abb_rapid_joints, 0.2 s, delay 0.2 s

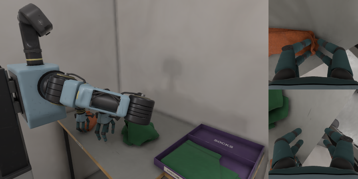R joints 69 54 -92 139 -113 87 61, 289 -140 116, 0 1 -100, -91 -42 0, 59, tips 19 -38 131, 19 37 131, -19 37 131, -19 -37 131. L joints 8 44 -48 129 29 -97 98, 303 171 16, 7 6 -100, -77 -64 -9, 15, tips 19 18 129, 19 -13 128, -19 -13 128, -19 14 128. Torso joints 744. Base. Camera -105 -785 574, 66 70 -27, 72 -69 -3
T_ROB_R: MoveAbsJ [68.5,54.0,-92.3,139.4,-113.4,86.6,61.5], vmax, fine, tool0;
T_ROB_R: g_MoveTo 58.7;
T_ROB_R: Set_thumb [18.8,-37.5,131.0];
T_ROB_R: Set_index [18.6,37.3,131.2];
T_ROB_R: Set_middle [-18.6,37.4,131.0];
T_ROB_R: Set_ring [-18.6,-37.4,131.1];
T_ROB_L: MoveAbsJ [7.5,44.3,-48.2,128.7,29.3,-97.1,98.2], vmax, fine, tool0;
T_ROB_L: g_MoveTo 14.7;
T_ROB_L: Set_thumb [18.6,17.9,129.0];
T_ROB_L: Set_index [18.6,-13.0,128.0];
T_ROB_L: Set_middle [-18.6,-13.1,128.0];
T_ROB_L: Set_ring [-18.6,14.5,128.3];
Set_torso [744.2];
Set_base [0.0,0.0,0.0];

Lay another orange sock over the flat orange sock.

T_ROB_R: MoveAbsJ [68.5,54.0,-92.3,139.5,-113.4,86.6,61.5], vmax, fine, tool0;
T_ROB_R: g_MoveTo 59.2;
T_ROB_R: Set_thumb [18.8,-37.4,131.1];
T_ROB_R: Set_index [18.6,37.7,131.2];
T_ROB_R: Set_middle [-18.6,37.5,131.1];
T_ROB_R: Set_ring [-18.6,-37.1,131.1];
T_ROB_L: MoveAbsJ [7.4,44.2,-48.4,128.4,28.9,-96.7,98.2], vmax, fine, tool0;
T_ROB_L: g_MoveTo 10.4;
T_ROB_L: Set_thumb [18.5,15.2,129.8];
T_ROB_L: Set_index [18.6,-11.6,129.7];
T_ROB_L: Set_middle [-18.6,-11.9,129.9];
T_ROB_L: Set_ring [-18.6,13.3,130.3];
Set_base [0.0,0.1,0.0];
